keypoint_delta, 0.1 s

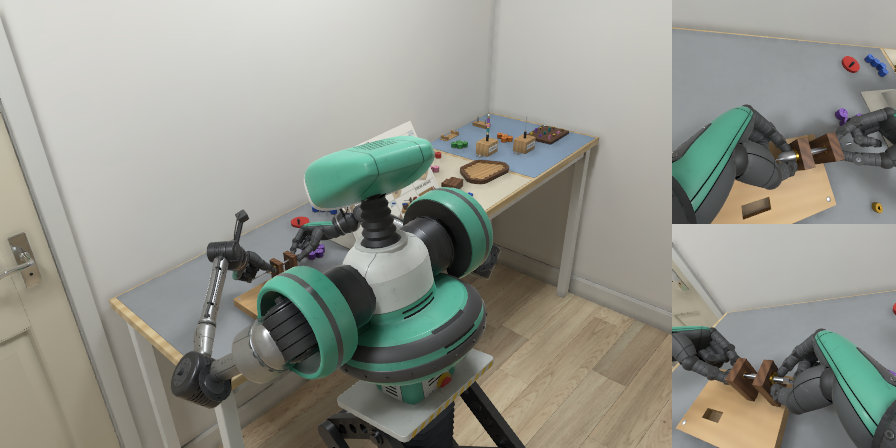R -167 894 1404, -59 58 -56, -69 0 73, 3, tips 15 34 124, 16 60 125, 6 43 75, -10 40 66, -22 39 59. L -239 893 1340, 71 63 31, 63 -37 -68, 3, tips 15 -34 125, 16 -59 125, 7 -45 63, -10 -43 56, -22 -42 51. Base. Camera 1773, -3 50 87, 100 6 0

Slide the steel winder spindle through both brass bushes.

R513484513508501493494501508t499492500i499507500m500500500r500500499l501500499 L500500500497502503503499497t502485495i503515494m500500500r500501501l500500500 B500500500
